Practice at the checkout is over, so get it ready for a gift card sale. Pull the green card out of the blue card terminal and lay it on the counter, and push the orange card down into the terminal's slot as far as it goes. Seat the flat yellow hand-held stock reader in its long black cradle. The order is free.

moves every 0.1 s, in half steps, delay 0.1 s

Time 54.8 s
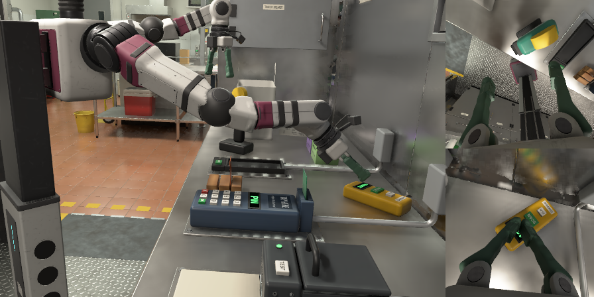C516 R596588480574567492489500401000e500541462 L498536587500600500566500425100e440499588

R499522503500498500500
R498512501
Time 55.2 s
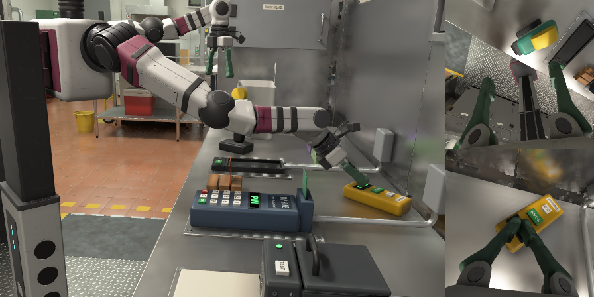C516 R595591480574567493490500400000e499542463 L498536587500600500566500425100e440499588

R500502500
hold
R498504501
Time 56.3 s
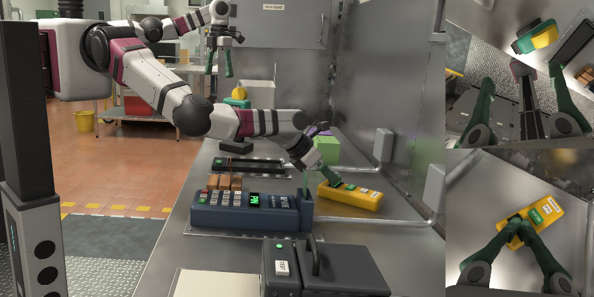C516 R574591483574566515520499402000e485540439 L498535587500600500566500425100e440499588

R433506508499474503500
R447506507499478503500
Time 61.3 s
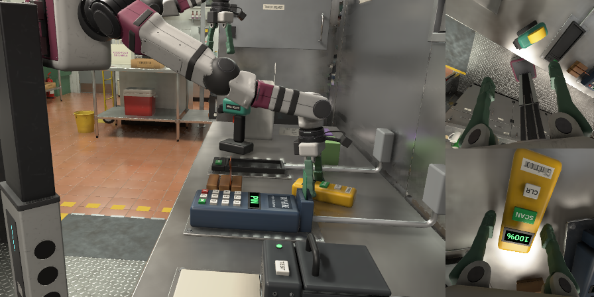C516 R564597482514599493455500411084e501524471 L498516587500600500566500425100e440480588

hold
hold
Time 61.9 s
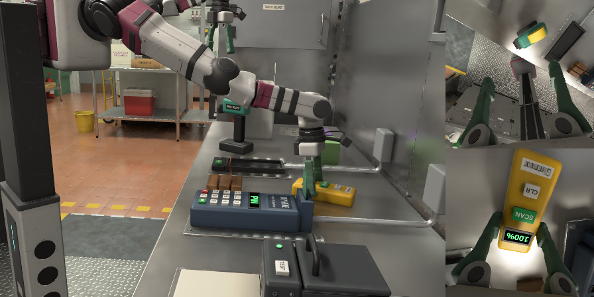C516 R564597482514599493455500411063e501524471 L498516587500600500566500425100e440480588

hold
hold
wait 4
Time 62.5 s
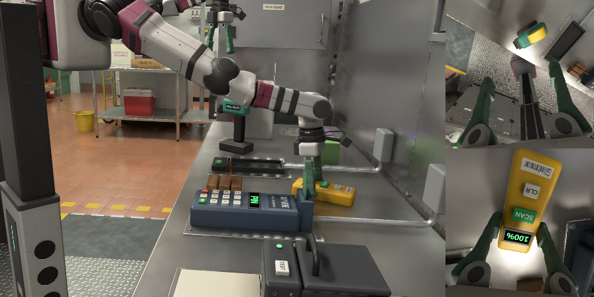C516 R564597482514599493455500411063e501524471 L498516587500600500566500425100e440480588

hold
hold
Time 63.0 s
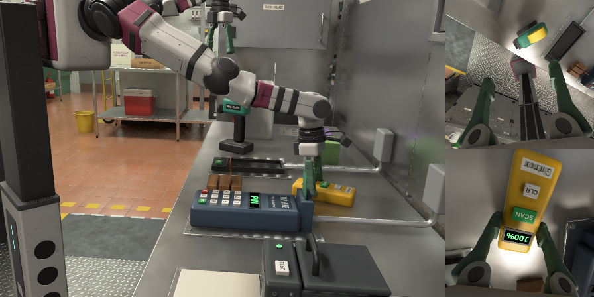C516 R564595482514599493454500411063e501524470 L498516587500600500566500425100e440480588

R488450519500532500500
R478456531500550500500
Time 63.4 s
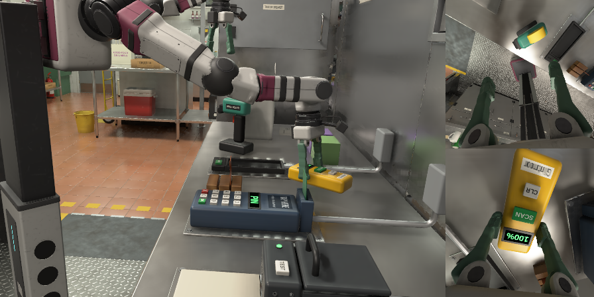C516 R560586488511599489426500433063e501524469 L498516587500600500566500425100e440479588

R469488547500574500500
R469492547500576500500
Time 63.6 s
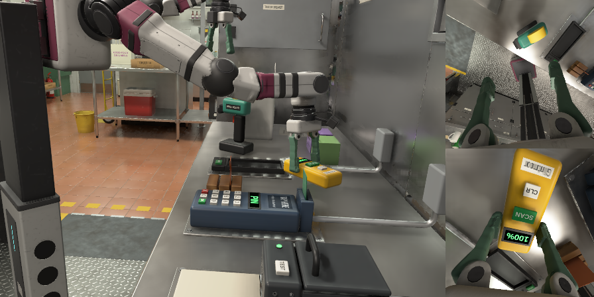C516 R557585493507599486410500456063e501525472 L498516587500600500566500425100e440480588

R468494548500578500500
R469494550500580500500
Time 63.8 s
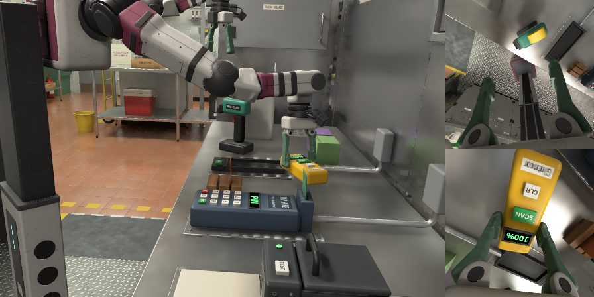C516 R554585499503599485401500485063e501526475 L498516587500600500566500425100e440480588

R466494549500580500500
R467494551500578500500
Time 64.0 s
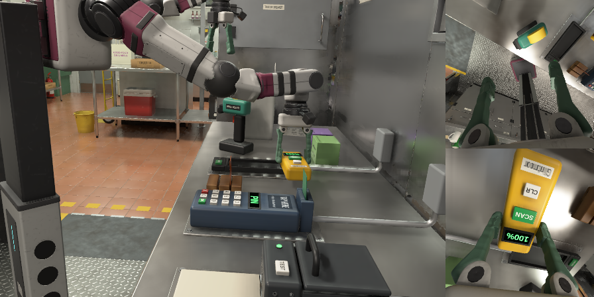C516 R550584504498599485401500515063e501527479 L498516587500600500566500425100e440479588

R469494550500578500500
R468494548500580500500
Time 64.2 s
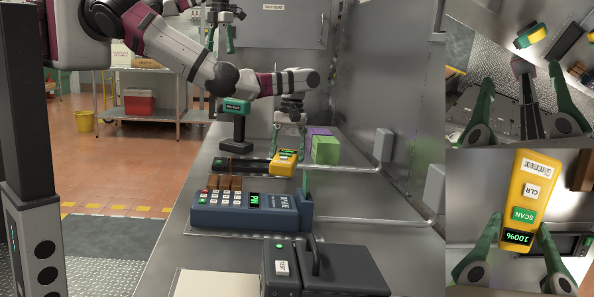C516 R547584510493599486410500544063e502527482 L498516587500600500566500425100e440479588

R466496549500580500500
R469496550500578500500
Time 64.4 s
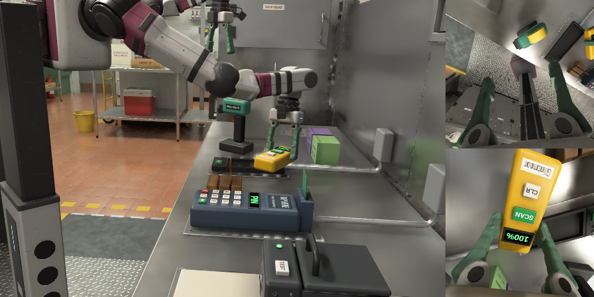C516 R543584515489599489428500569063e501528485 L498516587500600500566500425100e440479588

R469496550500578500500
R468498548500578500500
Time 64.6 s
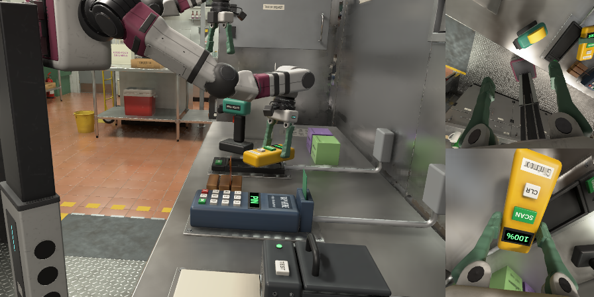C516 R540583521487599492451500587063e501529487 L498516587500600500566500425100e440479588

R469502547501574502500
R474508543501566502500
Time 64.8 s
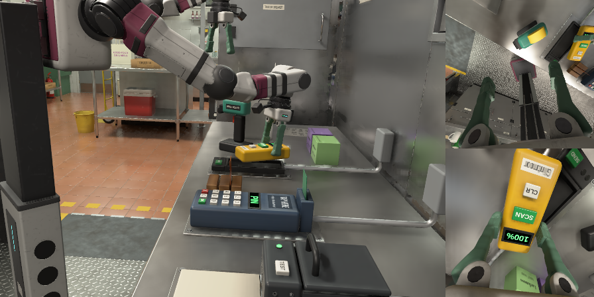C516 R537584526485599497478500598063e500530488 L498516587500600500566500425100e440479588

R481514531500552500500
R486518520500534500500
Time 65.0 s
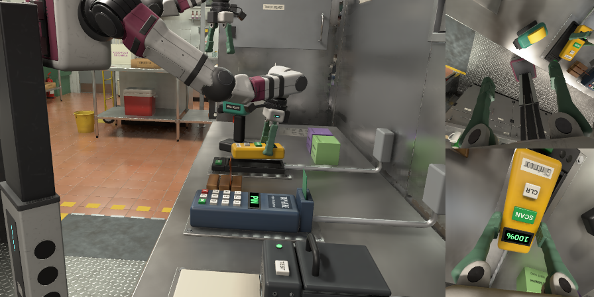C516 R535586530485599500499500600063e498532490 L498516587500600500566500425100e440479588

R493512511500516500500
hold
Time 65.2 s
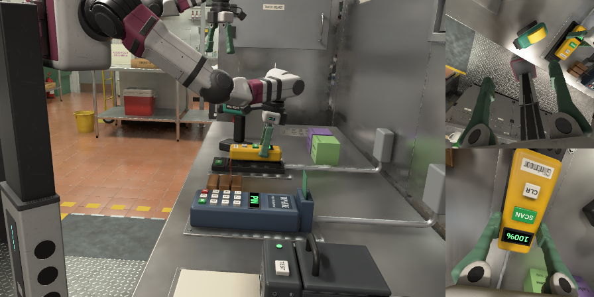C516 R534588531485599501506500600063e498533490 L498516587500600500566500425100e440480588

hold
hold
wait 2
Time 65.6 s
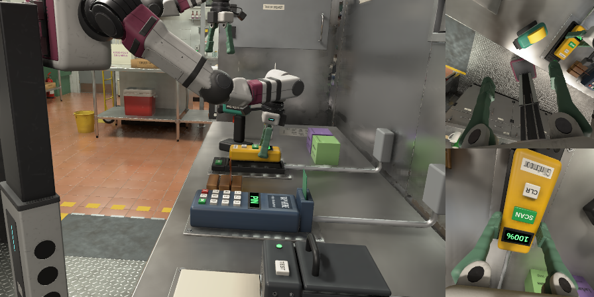C516 R534588531485599501506500600063e498533490 L498516587500600500566500425100e440480588

R497498499
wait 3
R500498500501502502500
R502502499
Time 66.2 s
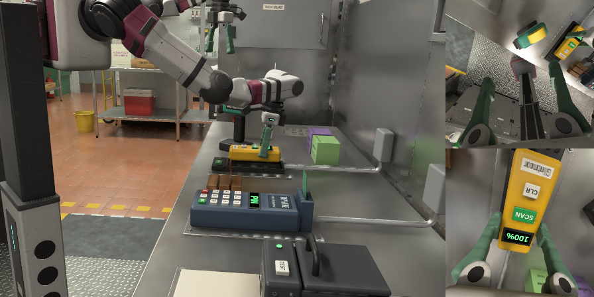C516 R534588531484599501506500600063e498533490 L498516587500600500566500425100e440480588

R502504499500502500500
R500506500
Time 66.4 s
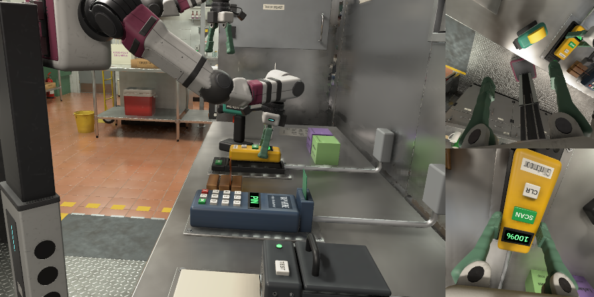C516 R534588531484599501507500600063e498533490 L498516587500600500566500425100e440480588

R500508500
R499510498
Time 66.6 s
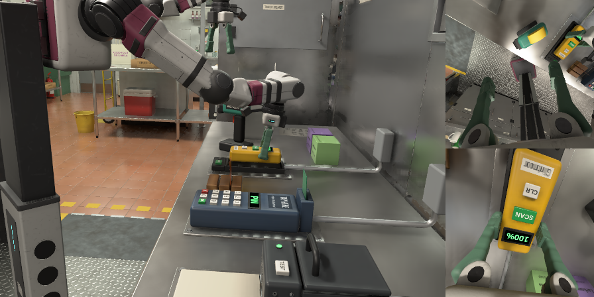C516 R534589531484599501507500600063e498533491 L498516587500600500566500425100e440480588

R498508501
R498508501
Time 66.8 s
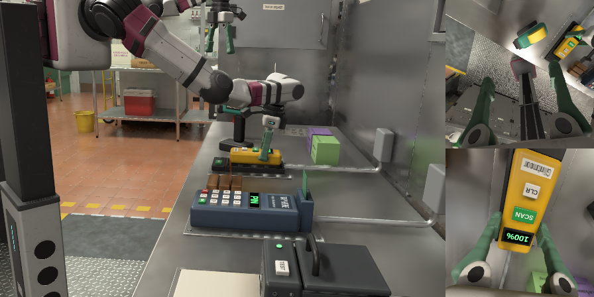C516 R534591531484599501507500600063e497533491 L498516587500600500566500425100e440480588

R498506501
R499506498
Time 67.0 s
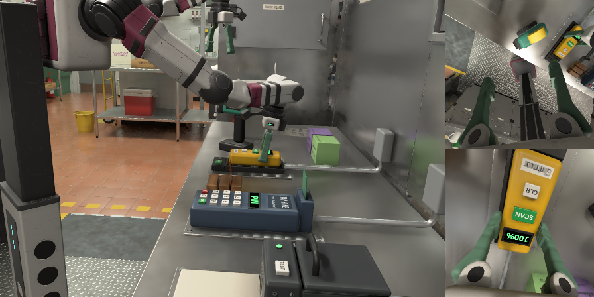C516 R534592531484599501507500600063e497533491 L498516587500600500566500425100e440480588

R499508498
R500508500
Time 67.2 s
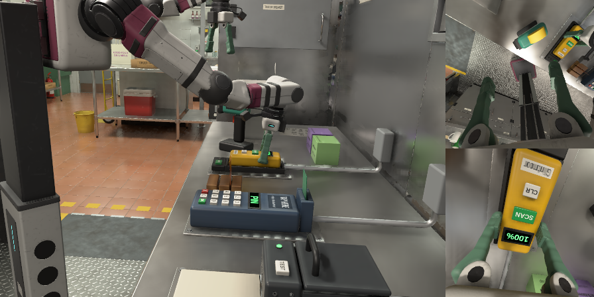C516 R534593531484599501507500600063e497534491 L498516587500600500566500425100e440480588

R498506501
R500506500
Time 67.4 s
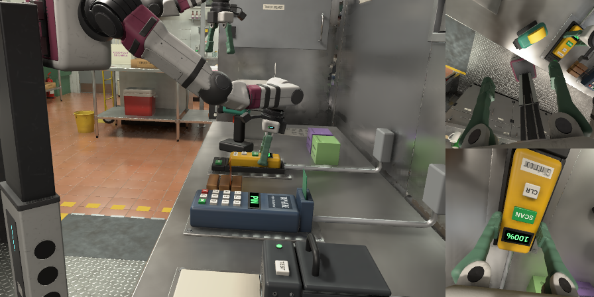C516 R534593531484599501507500600063e497533492 L498516587500600500566500425100e440479588

R500498500
hold
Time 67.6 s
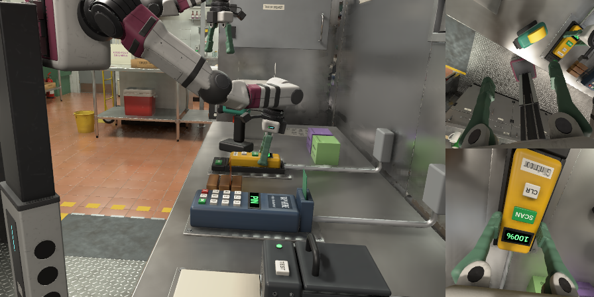C516 R534593531484599501507500600063e497534492 L498516587500600500566500425100e440480588

hold
hold
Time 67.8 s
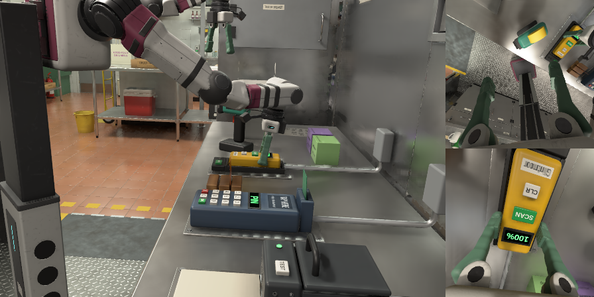C516 R534593531484599501507500600063e497534492 L498516587500600500566500425100e440480588

hold
hold
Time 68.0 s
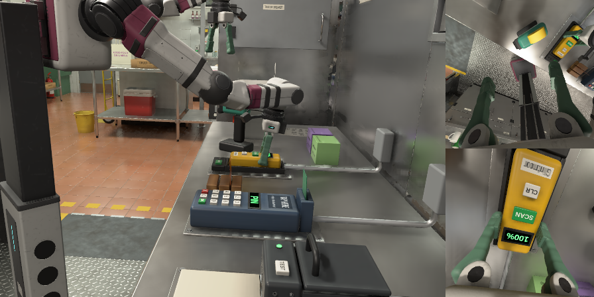C516 R534593531484599501507500600063e497534492 L498516587500600500566500425100e440480588

R497500499500500500513
hold
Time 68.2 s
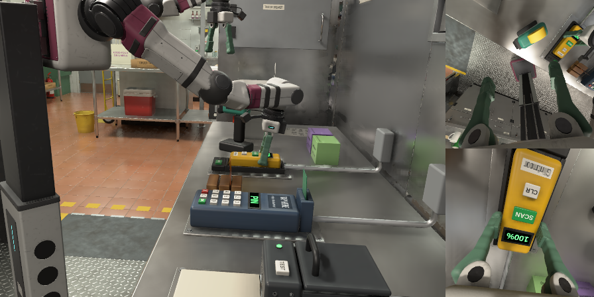C516 R534593531484599501507500600063e497534491 L498516587500600500566500425100e440480588

hold
R500500500
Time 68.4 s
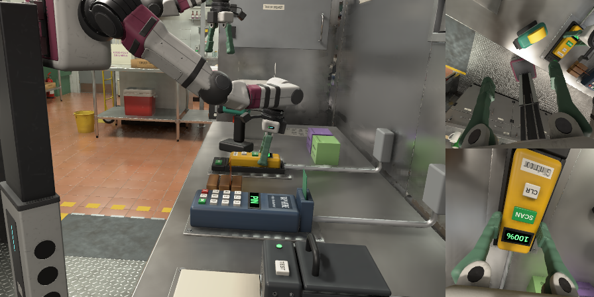C516 R534593531484599501507500600069e497534491 L498516587500600500566500425100e440480588

hold
hold
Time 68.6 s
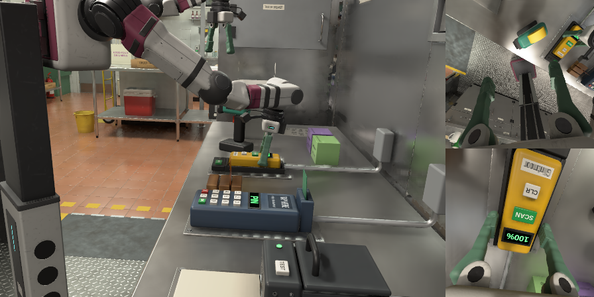C516 R534593531484599501507500600076e497534492 L498516587500600500566500425100e440480588

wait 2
R500472500
R501446493
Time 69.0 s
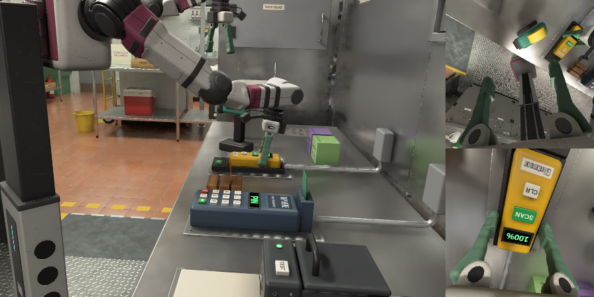C516 R534593531484599501507500600076e497533491 L498516587500600500566500425100e440480588

R503434461501500497500
R509436426500500496500
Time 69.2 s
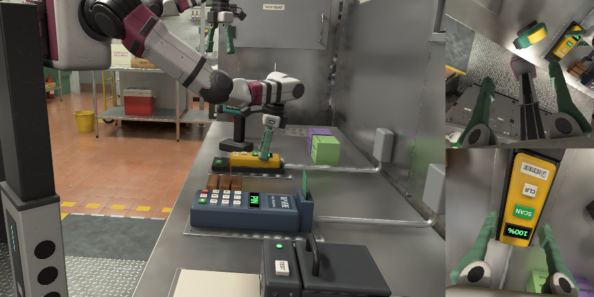C516 R534586530485599501507500600076e498532486 L498516587500600500566500425100e440479588

R513452398500500496500
R515466385501500497500
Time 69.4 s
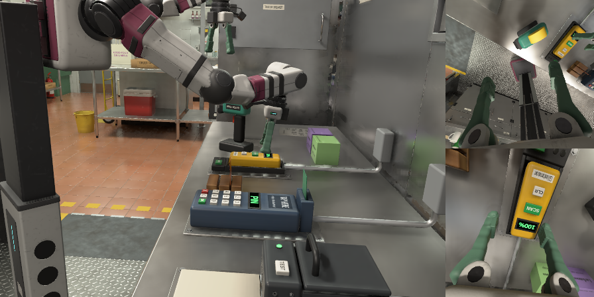C516 R536579520488599501507500600076e499530476 L498516588500600500566500425100e440479588

R517474380500500496500
R517474380
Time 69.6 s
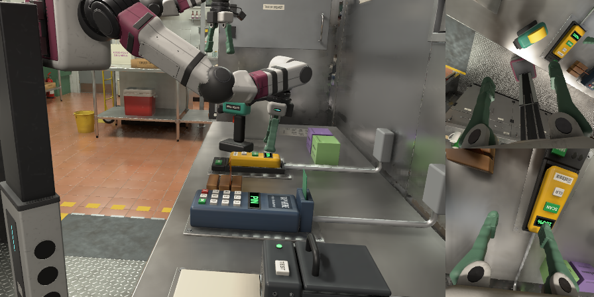C516 R537576507489599502507499600076e498527465 L498516587500600500566500425100e440479588

R514474384498502497500
R514474384499502494500
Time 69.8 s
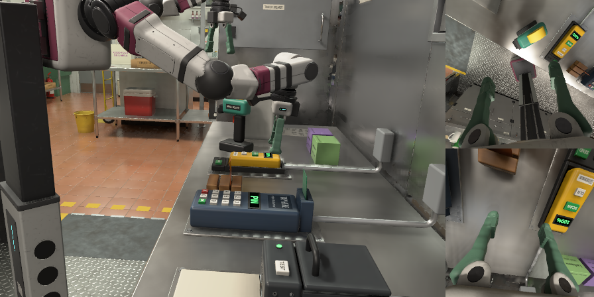C516 R539573494491600501508499600076e497522455 L498516587500600500566500425100e440479588

R516474383499500494500
R516474383499500494500
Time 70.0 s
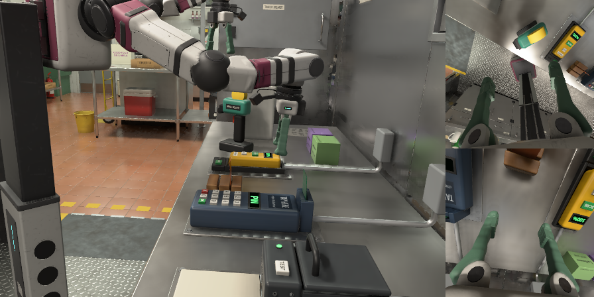C516 R541570481493600501508499600076e494515446 L498516587500600500566500425100e440480588

R516474383499500494500
R516476383499500494500
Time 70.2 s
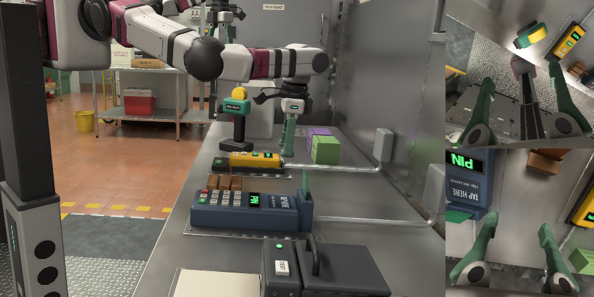C516 R543567468496600501508499600076e492508439 L498516587500600500566500425100e440480588

R516480387499500494500
R516486394499500494500
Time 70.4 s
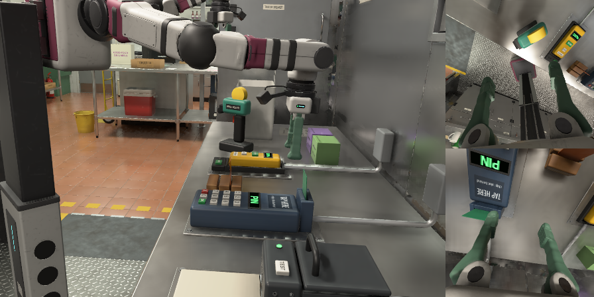C516 R545565455498600501508499600076e489503435 L498516587500600500566500425100e440480588

R510502421
R506516450
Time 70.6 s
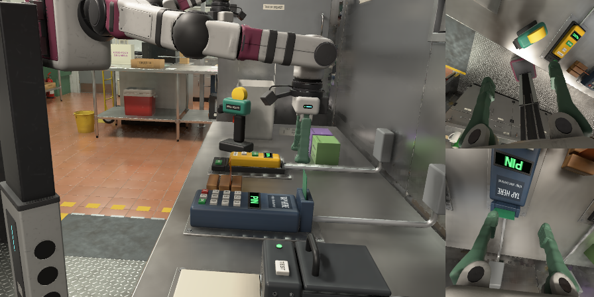C516 R546563444500600501508499600076e488501434 L498516587500600500566500425100e440480588

R503516477
hold
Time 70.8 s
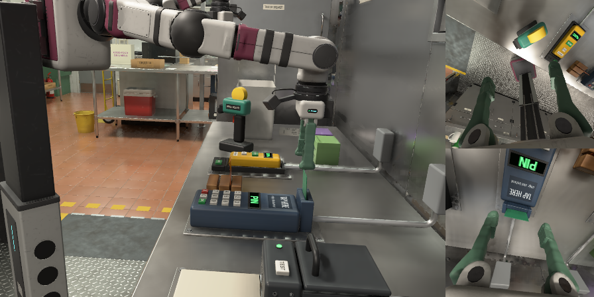C516 R547566440500600501508499600076e488502434 L498516587500600500566500425100e440480588

hold
hold
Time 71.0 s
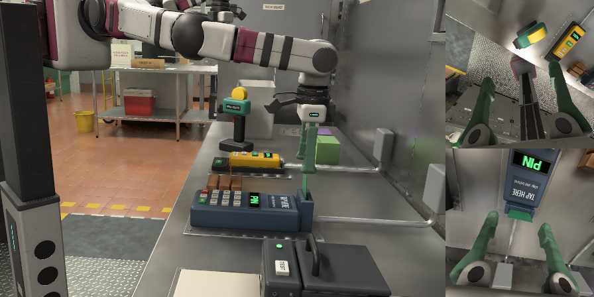C516 R547566440500600501508499600076e488502434 L498516587500600500566500425100e440480588

R498500501499500498500
hold
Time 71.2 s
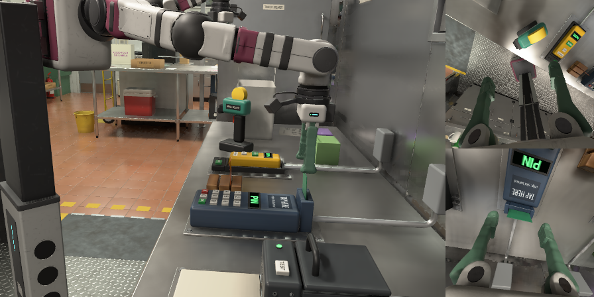C516 R547566440500600501508499600076e488502434 L498516587500600500566500425100e440480588

R500510500500500500492
R500528500
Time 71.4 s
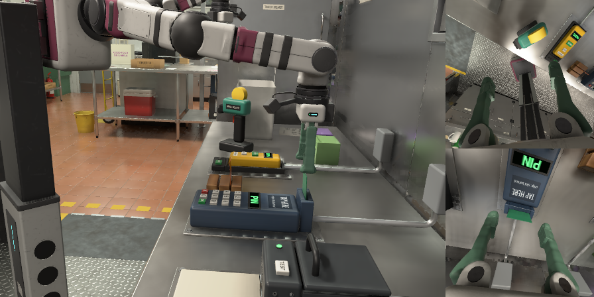C516 R547566440501600500508500600076e488503434 L498516587500600500566500425100e440480588

R501540502
R503542501
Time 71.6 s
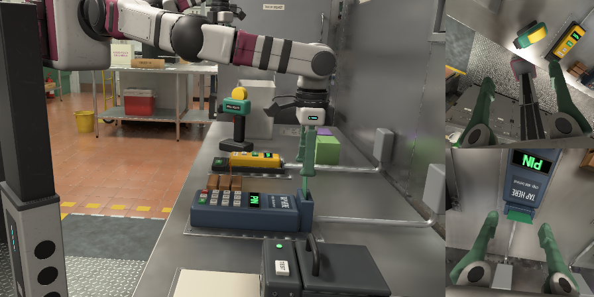C516 R547570440500600501508499600073e488506435 L498516587500600500566500425100e440480588

R500532500
R500514500
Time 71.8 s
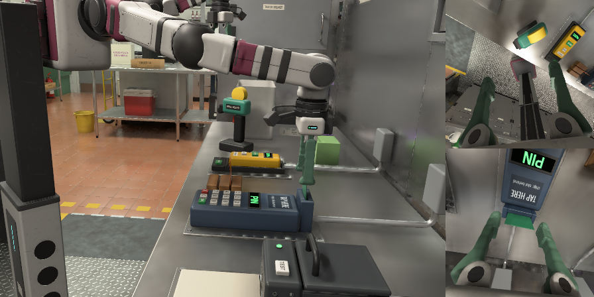C516 R547575440500600501508499600068e489509436 L498516587500600500566500425100e440480588

hold
hold
